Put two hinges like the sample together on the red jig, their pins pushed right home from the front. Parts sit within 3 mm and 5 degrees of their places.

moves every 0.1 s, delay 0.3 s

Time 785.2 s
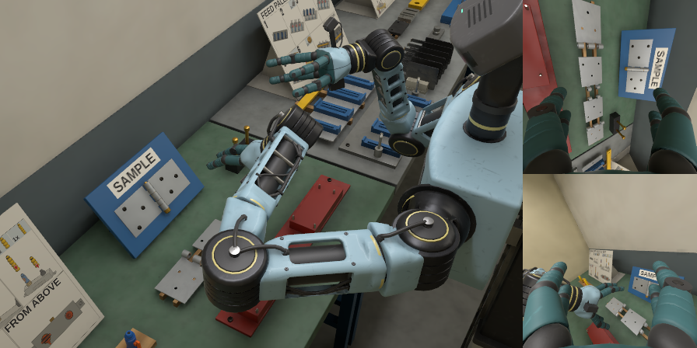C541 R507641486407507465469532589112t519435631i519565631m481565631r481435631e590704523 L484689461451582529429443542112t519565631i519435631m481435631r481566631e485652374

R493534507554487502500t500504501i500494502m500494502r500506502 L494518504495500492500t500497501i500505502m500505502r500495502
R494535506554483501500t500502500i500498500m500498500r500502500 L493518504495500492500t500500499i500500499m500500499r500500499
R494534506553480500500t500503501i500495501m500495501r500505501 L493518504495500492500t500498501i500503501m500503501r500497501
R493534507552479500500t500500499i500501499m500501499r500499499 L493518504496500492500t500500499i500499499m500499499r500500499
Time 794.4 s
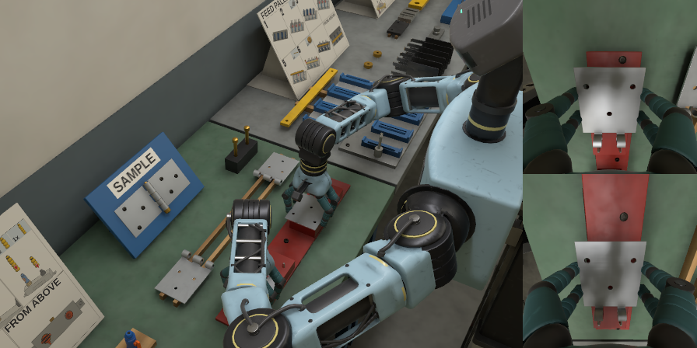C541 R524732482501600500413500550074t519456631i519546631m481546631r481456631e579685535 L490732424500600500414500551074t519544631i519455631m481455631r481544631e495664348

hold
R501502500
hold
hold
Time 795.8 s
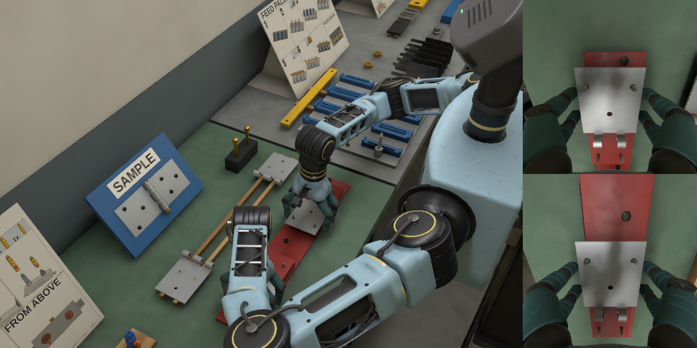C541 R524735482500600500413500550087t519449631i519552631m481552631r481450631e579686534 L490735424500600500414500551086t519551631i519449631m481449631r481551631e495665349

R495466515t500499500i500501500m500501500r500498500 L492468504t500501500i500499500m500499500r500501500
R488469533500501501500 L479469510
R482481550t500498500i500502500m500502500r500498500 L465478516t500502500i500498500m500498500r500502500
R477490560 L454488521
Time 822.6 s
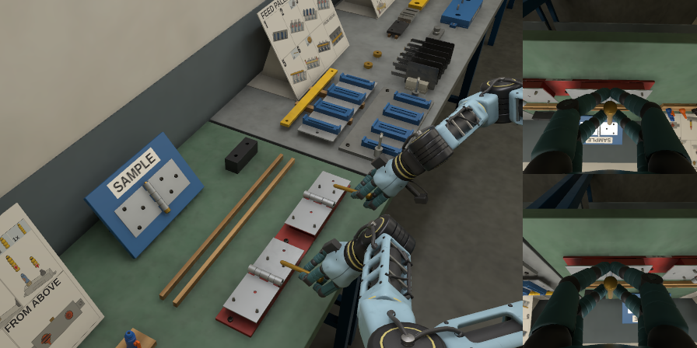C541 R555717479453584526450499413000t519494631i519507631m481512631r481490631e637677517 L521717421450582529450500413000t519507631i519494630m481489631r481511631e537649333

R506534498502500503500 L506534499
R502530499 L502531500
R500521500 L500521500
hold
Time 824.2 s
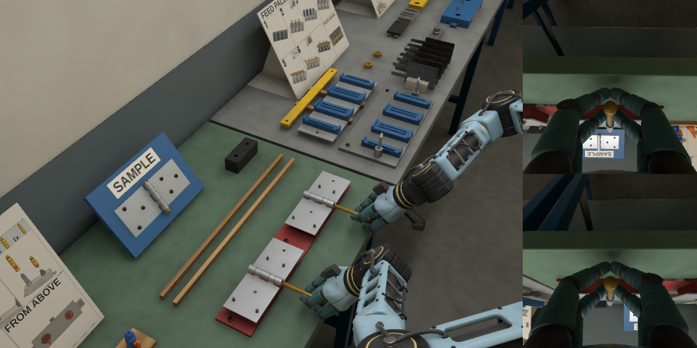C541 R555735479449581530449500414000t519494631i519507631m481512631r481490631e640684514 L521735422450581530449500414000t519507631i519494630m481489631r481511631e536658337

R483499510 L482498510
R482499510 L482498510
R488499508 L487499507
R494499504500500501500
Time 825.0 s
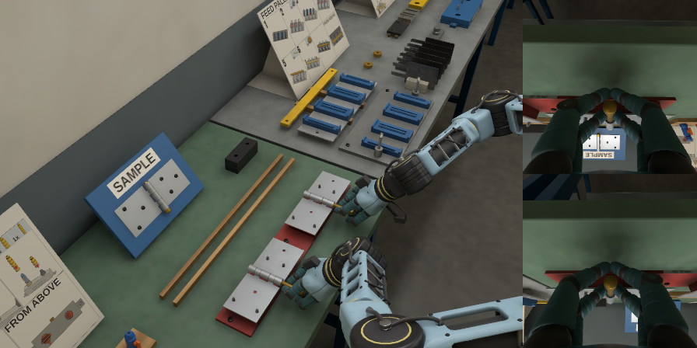C541 R547735484449580530449500414000t519494631i519507631m481512631r481490631e636683513 L513735427450581530449500414000t519507631i519494630m481489631r481511631e535656341

Rt500495500i500504500m500500499r500500499 Lt500504500i500496500m500500499r500500499
Rt500489501i500510501m500505500r500494500 Lt500509501i500491501m500495500r500505500
Rt500489501i500511501m500506500r500493500 Lt500510501i500489501m500493500r500506500
Rm500506500r500493500 Lm500493500r500506500
Ri500504500m500503500r500496500 Lm500496500
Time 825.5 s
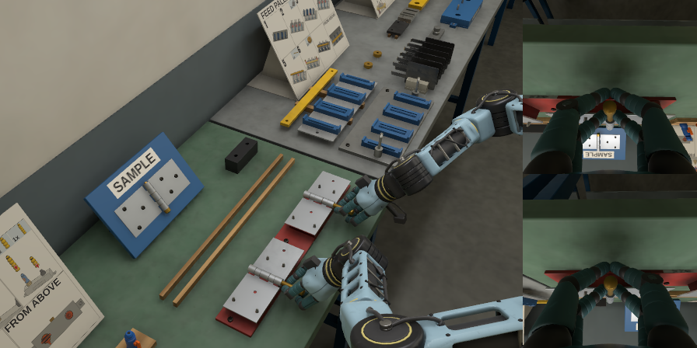C541 R547735484448580530449500414000t519493630i519508631m481512631r481489631e636683513 L513735427450581530449500414000t519508630i519493630m481489631r481512631e535656341

R501499500 Lr500502500
hold
R505499497t500499500i500501500m500501500r500499500 L505499497t500501500i500499500m500499500r500501500
R513499493 L513499493i500499500
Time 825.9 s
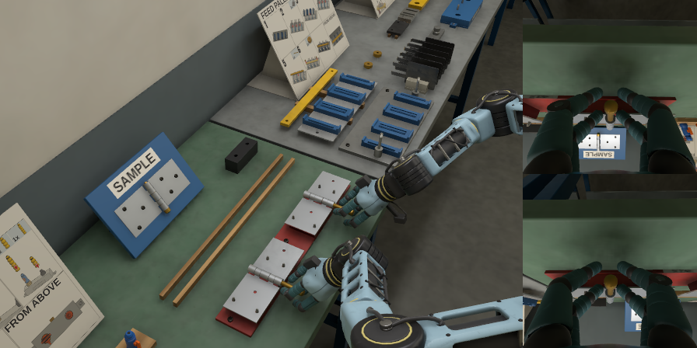C541 R547735484448580530449500414020t519482631i519518631m481518631r481482631e636683513 L513735427450581530449500414020t519518631i519482631m481482631r481518631e535656341

R520500489t500498500i500502500m500503500r500498500 L520499489t500502500i500498500m500498500r500502500
R524499487m500502500 L525499487t500502500i500498500
R525500486t500497500i500503500m500503500r500497500 L526499486t500503500i500497500m500497500r500503500
R525500485e507501503 L526500486
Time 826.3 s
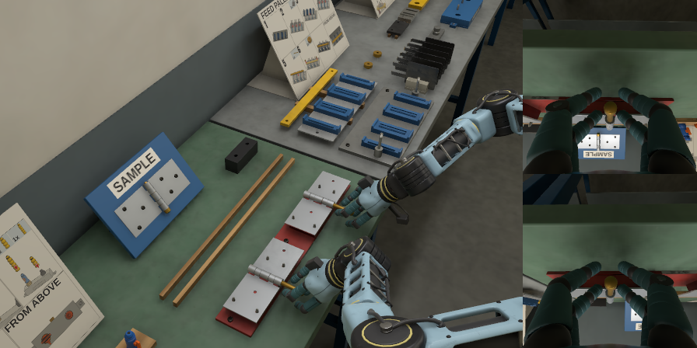C541 R549735483448580530450500414022t519481631i519519631m481519631r481481631e637683513 L515735425450581530449500414022t519519631i519481631m481481631r481519631e535657341

R522500491 L519500486
R517499499 L509500485
R513499507 L501500485
R511499511 L496499485
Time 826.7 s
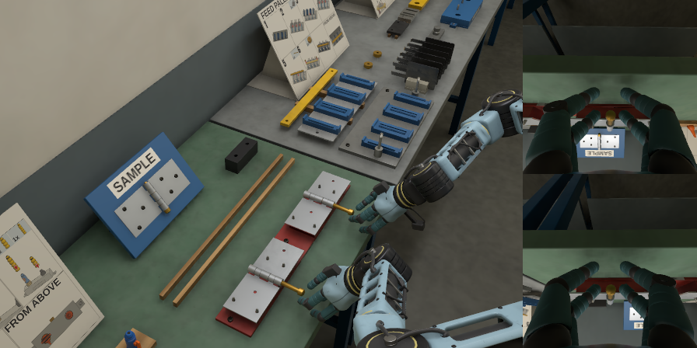C541 R557735478448580530450500414027t519478631i519522631m481522631r481478631e640684514 L523735421450581530449501414027t519522631i519479631m481478631r481522631e536658337

R505499512 L491499489
R495499513 L486499498e500495499
R486499513 L481500506e497496508
R480500514 L479499511e495495514
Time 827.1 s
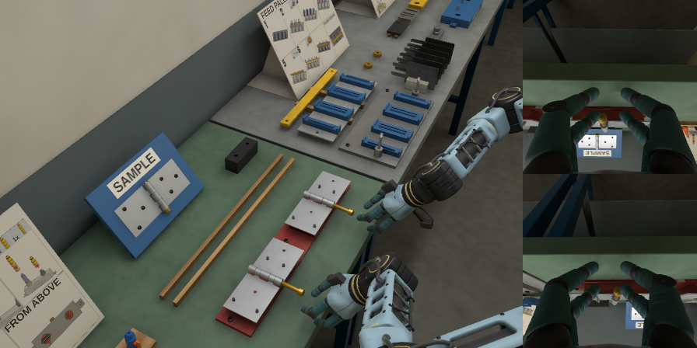C541 R561734480448580530449500414028t519478631i519522632m481522631r481478631e644683516 L523735416450581530449501414028t519522631i519478631m481478631r481522631e537658332

R479500512 L479500512e495496513
R481499511 L481499511e496498512
R484498509 L484499509
R488498508 L487498507
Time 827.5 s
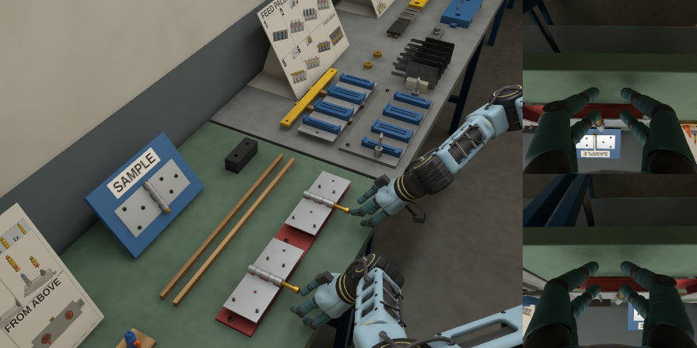C541 R557734485449580530449500414028t519478631i519522632m481522631r481478631e644681517 L517735417450581530449500414028t519522631i519478631m481478631r481522631e537656332

R492499505 L491499505
hold
hold
hold
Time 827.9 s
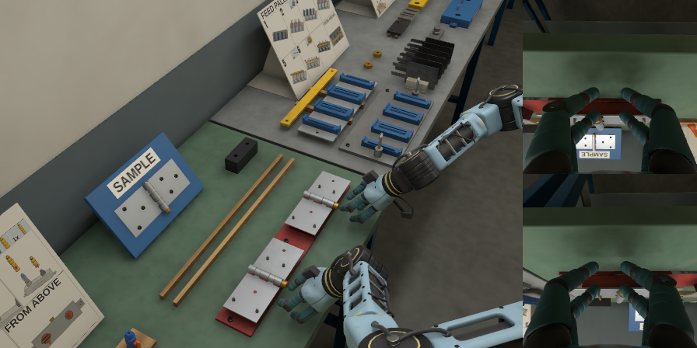C541 R551734488449580530449500414028t519478631i519522632m481522631r481478631e641681516 L511735421450581530449500414028t519522631i519478631m481478631r481522631e536656336

R510495495t500499500i500501500m500501500r500499500 L511494494t500501500i500499500m500499500r500501500
R521487489501500501500t500495500i500505500m500506500r500495500 L521486488501499501500t500505500i500495500m500495500r500505500
R525473486502500503500 L525472486502499504500
R522458488503500506500t500496500i500505500r500495500 L522458488503500507500t500504500i500495500m500495500r500505500
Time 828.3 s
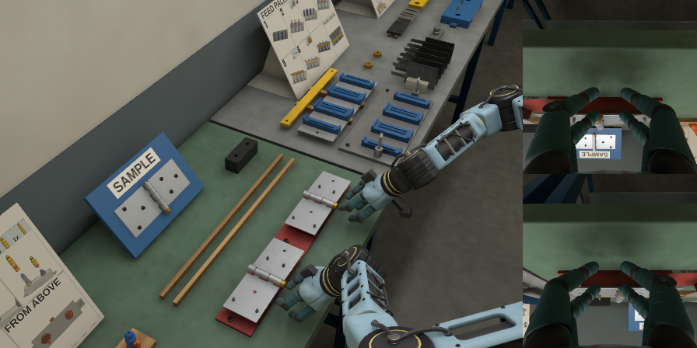C541 R551734488448580530450500414029t519477631i519522632m481522631r481478631e641681516 L511734421450581530449500414028t519522631i519478631m481478631r481522631e536656336

R514447492504501508500t500494500i500507500m500507500r500493500 L515448492504500509500t500507500i500493500m500493500r500507500
R508442496505501509500m500505500r500495500e501492503 L508442496505500510500t500505500i500495500m500495500r500505500e508484481
R504441498506500510500t500490500i500510500m500510500r500490500e497481506 L504441498506500510500t500510500i500490500m500490500r500510500e508483483
R503443499506500509500 L503443499506500510500
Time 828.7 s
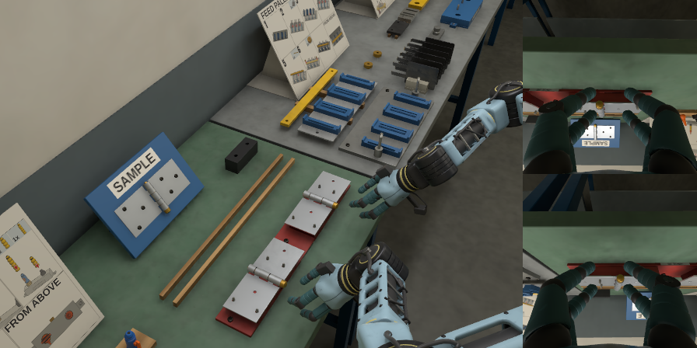C541 R557725484445577532450500413039t519472632i519527632m481528631r481473631e644679518 L518725417446578532449500414038t519527631i519473631m481472631r481527632e538654330

R503459499504500507500 L503459499
R503477498m500502500 L503477499
hold
hold
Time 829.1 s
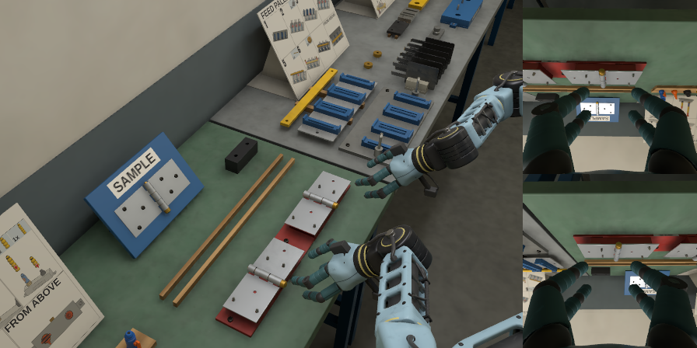C541 R558705484437569536450500413058t519463632i519536632m481537631r481464631e644674520 L519706416438570537449500414057t519537631i519464631m481463632r481536632e541649324

L500499500
hold
hold
hold
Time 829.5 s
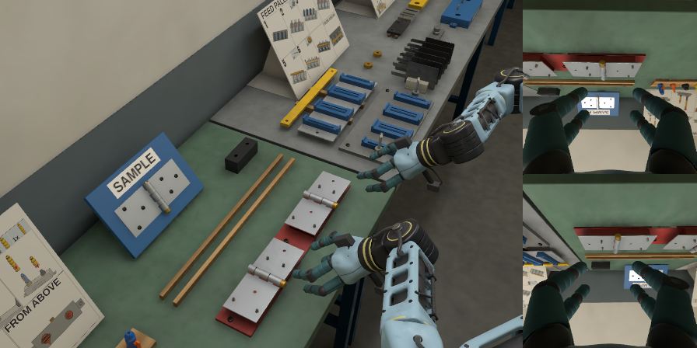C541 R559702483436567537450500414060t519462632i519538632m481538631r481462631e644672521 L519702416437568537449500414060t519538631i519462631m481462631r481538632e542647322

hold
hold
hold
hold
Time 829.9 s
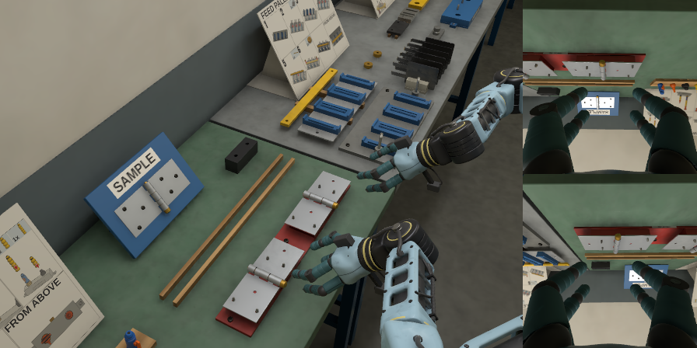C541 R559702483436567537450500414060t519462632i519538632m481538631r481462631e644672521 L519702416437568537449500414060t519538631i519462631m481462631r481538632e542647322

hold
hold
hold
hold
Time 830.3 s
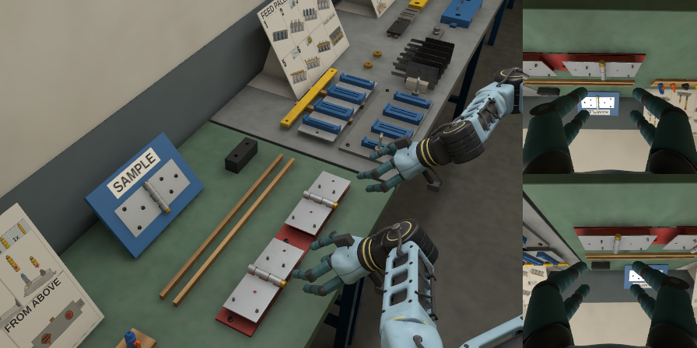C541 R559702483436567537450500414060t519462632i519538632m481538631r481462631e644672521 L519702416437568537449500414060t519538631i519462631m481462631r481538632e542647322

done
